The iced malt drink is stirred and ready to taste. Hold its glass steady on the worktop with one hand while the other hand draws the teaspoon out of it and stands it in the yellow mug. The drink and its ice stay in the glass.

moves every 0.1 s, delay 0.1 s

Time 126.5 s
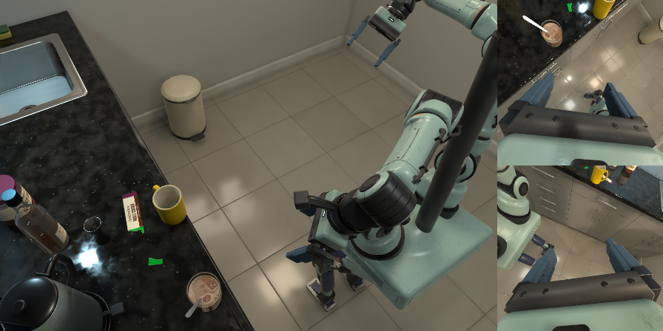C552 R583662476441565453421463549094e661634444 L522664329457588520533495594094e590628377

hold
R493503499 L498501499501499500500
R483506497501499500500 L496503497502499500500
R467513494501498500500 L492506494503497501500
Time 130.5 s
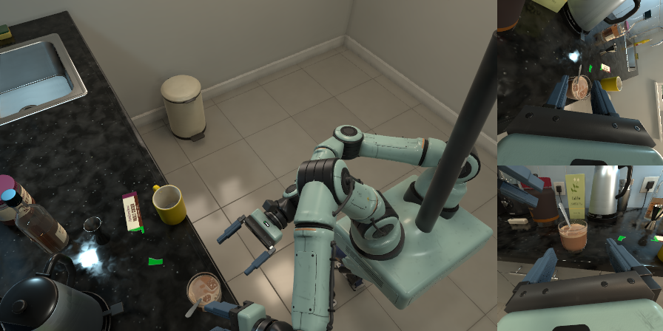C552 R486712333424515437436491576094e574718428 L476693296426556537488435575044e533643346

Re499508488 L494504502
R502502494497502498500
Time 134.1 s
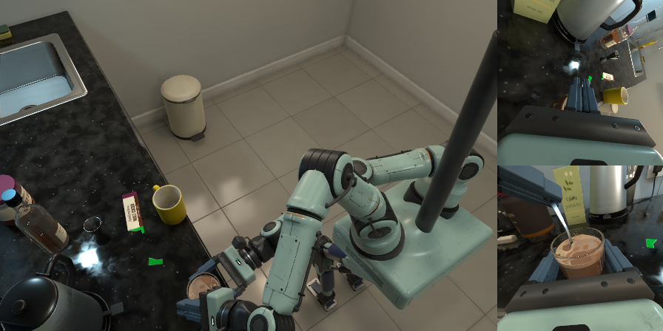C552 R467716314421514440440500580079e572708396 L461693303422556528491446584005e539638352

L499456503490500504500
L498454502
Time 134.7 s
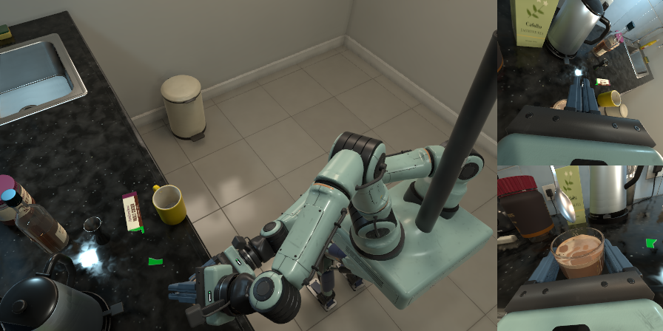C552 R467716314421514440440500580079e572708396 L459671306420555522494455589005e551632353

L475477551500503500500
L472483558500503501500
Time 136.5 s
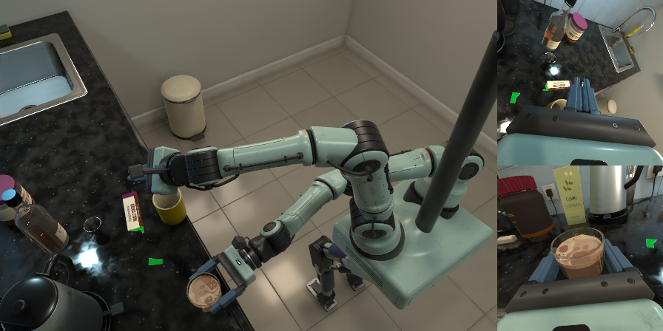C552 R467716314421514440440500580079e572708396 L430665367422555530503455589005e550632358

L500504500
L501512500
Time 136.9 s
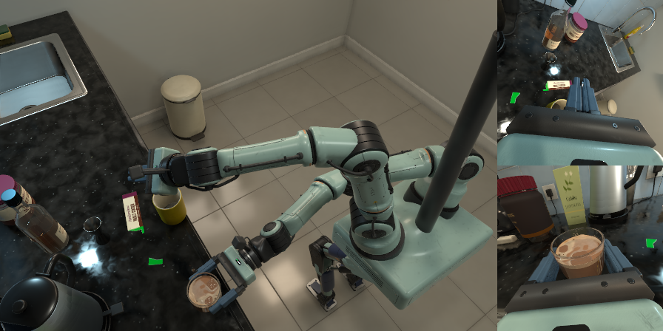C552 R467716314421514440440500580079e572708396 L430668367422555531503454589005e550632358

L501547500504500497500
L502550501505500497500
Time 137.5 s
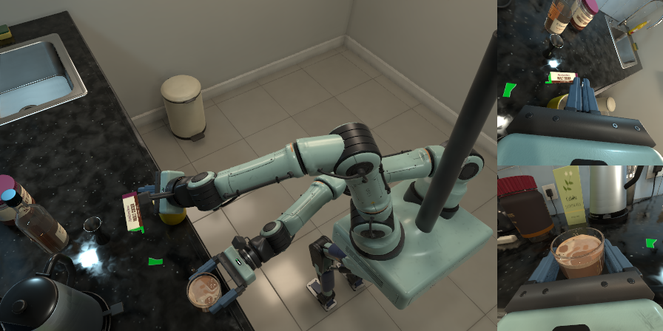C552 R467716314421514440440500580079e572708396 L431689367425556535501448585005e546633358

L502530503503500498500
L502525502
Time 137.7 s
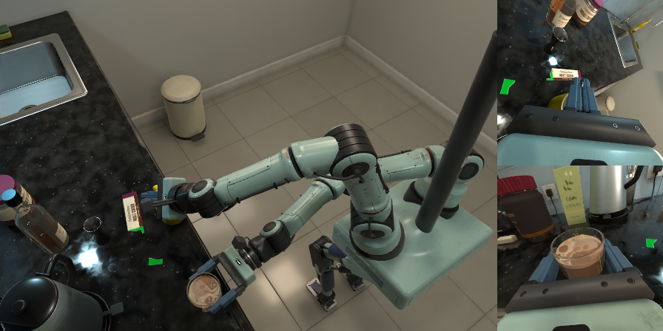C552 R467716314421514440440500580079e572707396 L431693368425556536500447585005e544634358

L501520502502500499500
L501516502502500499500
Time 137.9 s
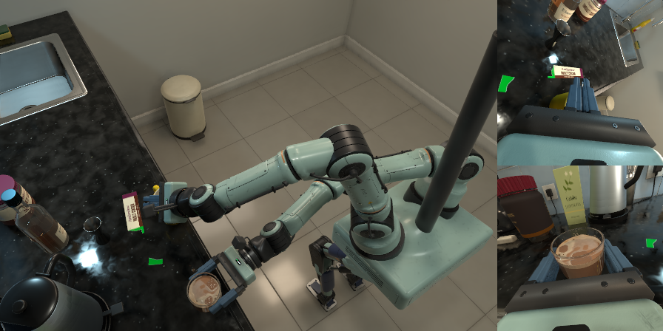C552 R467716314421514440440500580079e572707396 L432697368426556536500446584005e543635358

L501510501
hold
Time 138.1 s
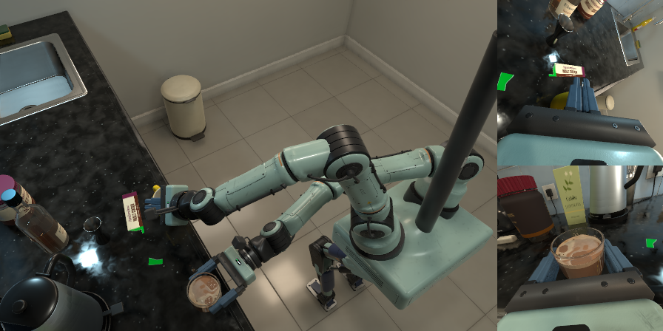C552 R467716314421514440440500580079e572707396 L432700368426556537500445583005e542635358

hold
L500501500
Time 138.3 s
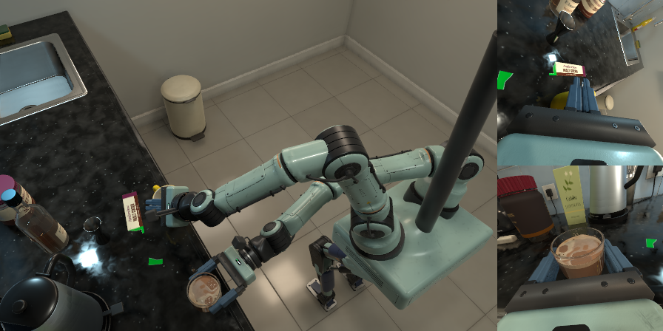C552 R467716314421514440440500580079e572707396 L432701368426556537499444583005e542635358

hold
hold
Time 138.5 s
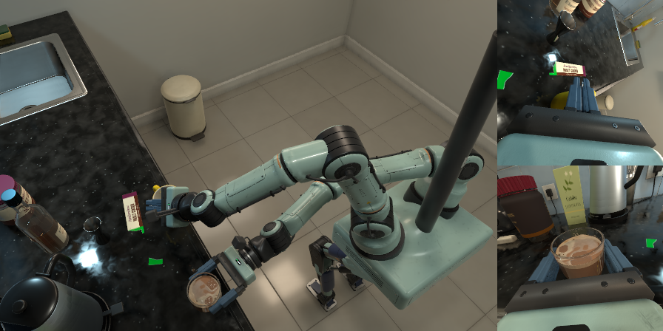C552 R467716314421514440440500580079e572707396 L432701368426556537499444583005e542635358

R500500500500500500515 L500500501500500500525
hold
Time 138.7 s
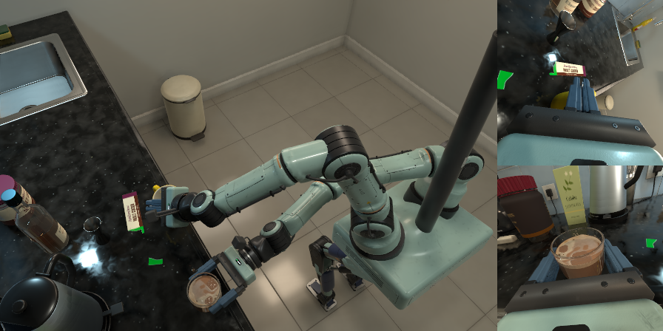C552 R467716314421514440440500580084e572707396 L432701368426556537499444583006e542635358

hold
L500500500
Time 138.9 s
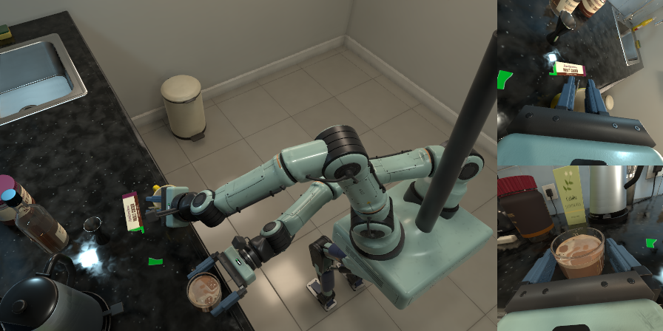C552 R467716314421514440440500580094e572707396 L432701368426556537499444583030e542635358

R503500502 L503498498
R509499506 L507494496
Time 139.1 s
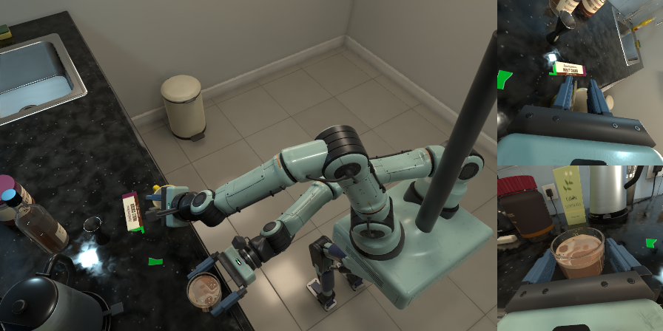C552 R468716314421514440440500580094e572708396 L432701368426556537499444583030e542635358

R519498514 L515487492
R529494522 L523478489
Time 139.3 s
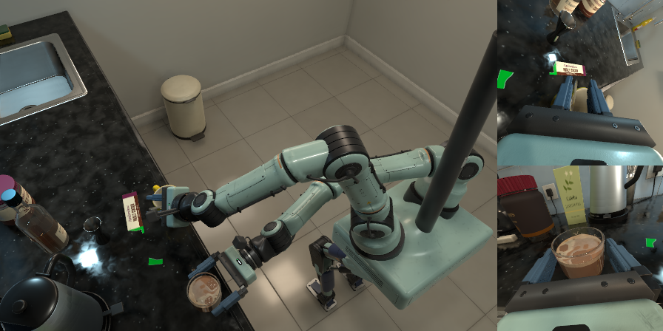C552 R470717315421514440440500580094e572710401 L434699367426556537499444583030e544634358

R539491531 L529468485
R546489536 L533461484
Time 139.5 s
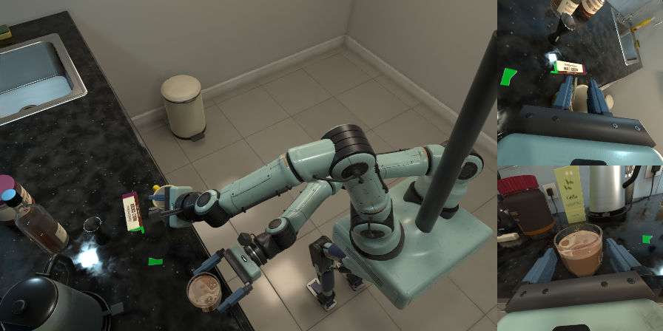C552 R475715320421514441440500580094e571713411 L438695365426556537499444583030e549632357

R546490535 L531459485
R540492530 L526464488
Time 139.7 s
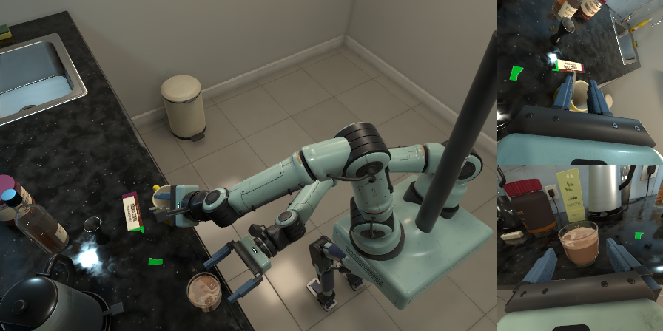C552 R481714324421514441440500580094e572716421 L442690363426556537499444583030e556630356

R529494521 L517474492
R516497512 L509485495
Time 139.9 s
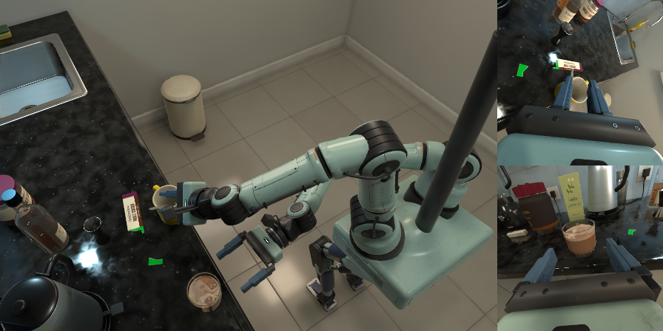C552 R489712330421514441440500580094e574717428 L447683361426556537499444583030e560629356

R507500505
hold
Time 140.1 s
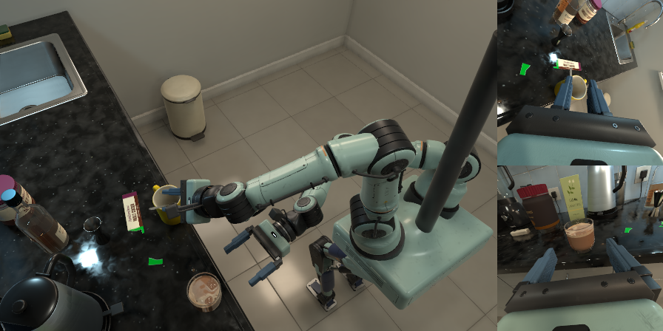C552 R490712331421514441440500580094e574717430 L448682361426556537499444583030e561629356

hold
hold
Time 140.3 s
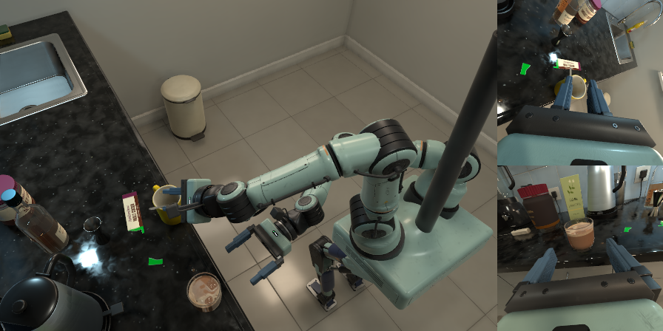C552 R490712331421514441440500580094e574717430 L448681361426556537499444583030e561629356

hold
hold
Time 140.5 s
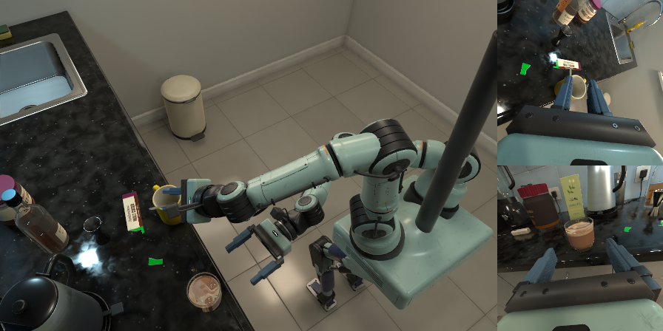C552 R490712331421514440440500580094e574717430 L448681361426556537499444583030e561629356

hold
hold
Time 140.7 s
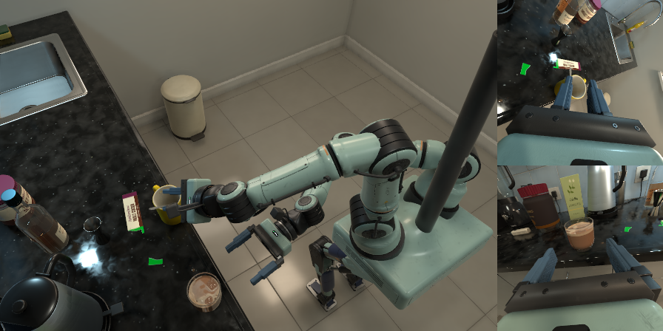C552 R490712331421514440440500580094e574717430 L448681361426556537499444583030e561629356

hold
hold
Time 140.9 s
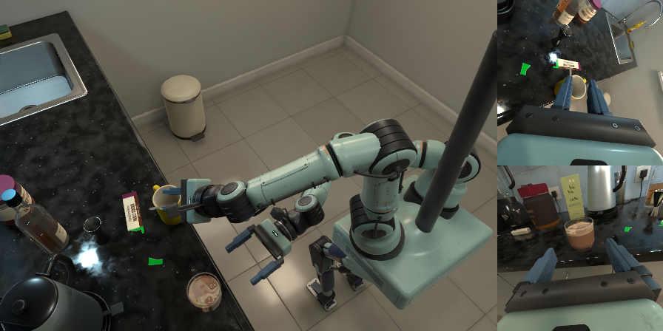C552 R490712331421514440440500580094e574717430 L448681361426556537499444583030e561629356

hold
hold
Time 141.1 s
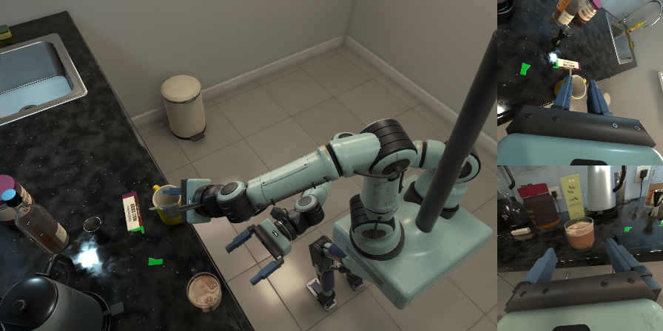C552 R490712331421514440440500580094e574717430 L448681361426556537499444583030e561629356

hold
hold
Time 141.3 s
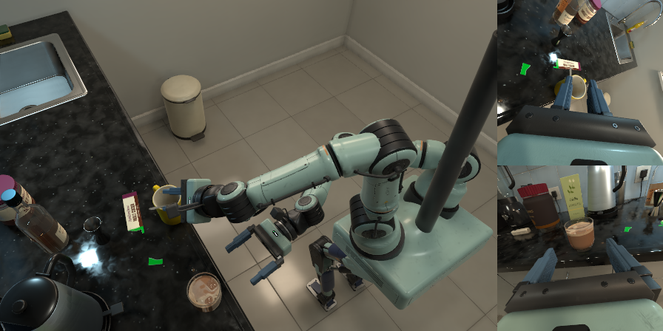C552 R490712331421514440440500580094e574717430 L448681361426556537499444583030e561629356

hold
hold
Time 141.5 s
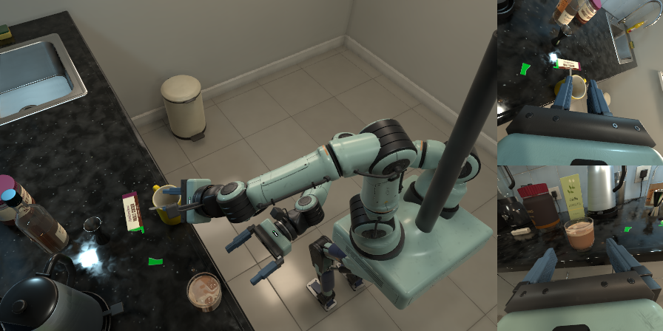C552 R490712331421514440440500580094e574717430 L448681361426556537499444583030e561629356

hold
hold
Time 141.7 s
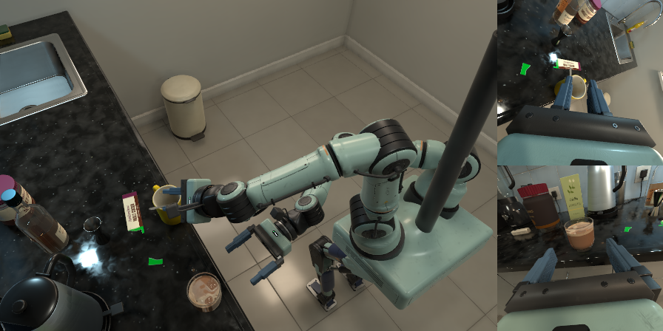C552 R490712331421514440440500580094e574717430 L448681361426556537499444583030e561629356

done
